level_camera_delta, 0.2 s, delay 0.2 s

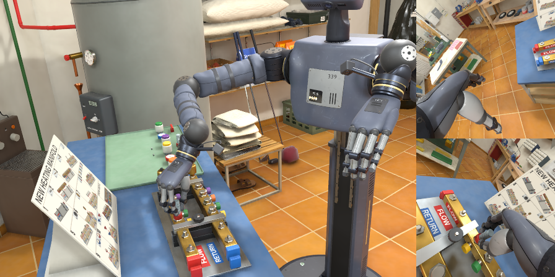R -130 587 946, -2 100 -7, -69 -7 -72, 12, tips 15 34 125, 25 61 126, 6 61 125, -10 43 56, -22 42 51. L 291 375 738, 0 100 0, 70 0 71, 96, tips 15 12 123, 21 -106 124, 4 -106 125, -13 -107 122, -28 -104 102. Base. Camera 682, -3 38 93, 100 8 0

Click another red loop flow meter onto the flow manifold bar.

R499439519500500500516t500492500i499508500m500508500r500499503l500499503 L500500500 B500500500
